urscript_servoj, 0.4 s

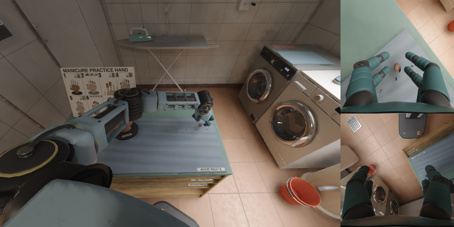R joints 0 133 35 114 -37 96 131, 334 -242 456, 0 0 -100, 0 100 0, 112, tips 19 -66 131, 19 66 131, -19 66 131, -19 -66 131. L joints 69 21 -87 69 -120 64 -47, 610 86 55, 34 -6 -94, -18 -98 0, 32, tips 19 24 131, 19 -24 131, -19 -24 131, -19 24 131. Torso joints 754. Base. Head 29 49. Camera 122 36 632, 58 32 -75, 48 -88 0
servoj([0.0030, 2.3245, 0.6079, 1.9860, -0.6437, 1.6773, 2.2858]) # right
rq_move(0) # right
set_thumb([0.019, -0.066, 0.131]) # right
set_index([0.019, 0.066, 0.131]) # right
set_middle([-0.019, 0.066, 0.131]) # right
set_ring([-0.019, -0.066, 0.131]) # right
servoj([1.2107, 0.3637, -1.5219, 1.2024, -2.1012, 1.1119, -0.8189]) # left
rq_move(183) # left
set_thumb([0.019, 0.024, 0.131]) # left
set_index([0.019, -0.024, 0.131]) # left
set_middle([-0.019, -0.024, 0.131]) # left
set_ring([-0.019, 0.024, 0.131]) # left
set_torso([0.754])
set_base([0.000, 0.000, 0.0000])
set_head([0.4987, 0.8525])

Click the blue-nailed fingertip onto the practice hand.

servoj([1.1783, 0.3494, -1.5329, 1.1603, -2.1128, 1.0599, -0.8363]) # left
set_middle([-0.019, -0.023, 0.131]) # left
set_ring([-0.019, 0.024, 0.132]) # left
set_base([0.000, 0.000, -0.0001])
